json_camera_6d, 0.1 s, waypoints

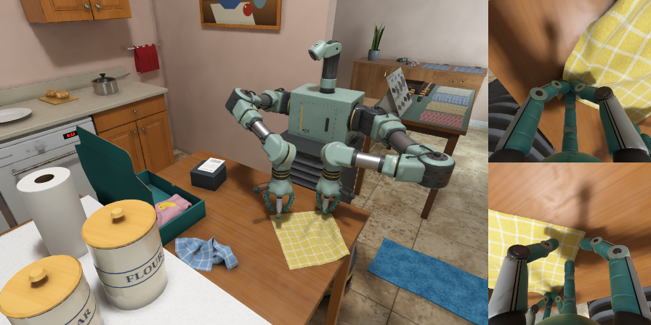R 126 174 1039, 2 87 50, 11 -49 86, 40, tips 0 -28 147, 24 14 146, -24 14 146. L 303 178 1064, 1 87 49, -40 46 -79, 0, tips 0 9 147, 6 -4 146, -8 -3 147. Base. Camera 710, -1 -87 -50
{"right": {"position": [0.126, 0.174, 1.039], "rotation": [-0.994, -0.039, 0.105, 0.111, -0.495, 0.862], "gripper": 0.040, "thumb": [0.000, -0.028, 0.147], "index": [0.024, 0.014, 0.146], "middle": [-0.024, 0.014, 0.146]}, "left": {"position": [0.303, 0.178, 1.064], "rotation": [0.916, 0.187, -0.355, -0.401, 0.457, -0.794], "gripper": 0.000, "thumb": [0.000, 0.009, 0.147], "index": [0.006, -0.004, 0.146], "middle": [-0.008, -0.003, 0.147]}, "base": [0.000, 0.000, 0.000]}

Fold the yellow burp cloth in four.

{"right": {"position": [0.126, 0.188, 1.044], "rotation": [-0.994, -0.039, 0.105, 0.111, -0.494, 0.862], "gripper": 0.040, "thumb": [0.000, -0.028, 0.147], "index": [0.024, 0.014, 0.146], "middle": [-0.024, 0.014, 0.146]}, "left": {"position": [0.298, 0.178, 1.063], "rotation": [0.916, 0.187, -0.355, -0.401, 0.457, -0.794], "gripper": 0.043, "thumb": [0.000, -0.022, 0.125], "index": [-0.029, 0.017, 0.112], "middle": [0.029, 0.017, 0.112]}, "base": [0.000, 0.000, 0.000]}
